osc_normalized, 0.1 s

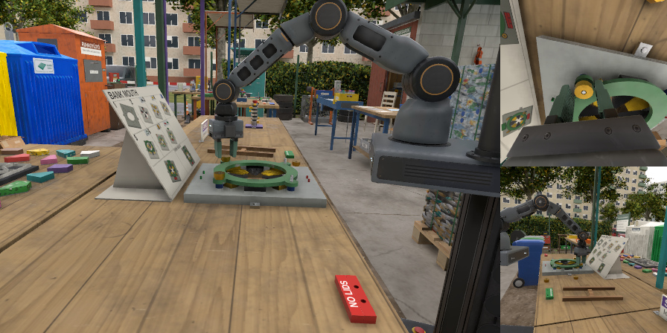R 606 85 74, 0 0 -100, -77 -64 0, 36. Base. Camera 222 1007 302, 30 -92 -26, -95 -32 3

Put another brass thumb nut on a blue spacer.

[-0.003, -0.024, 0.031, 0.000, -0.001, 0.014, 0.04, 0.000, 0.000, 0.000]
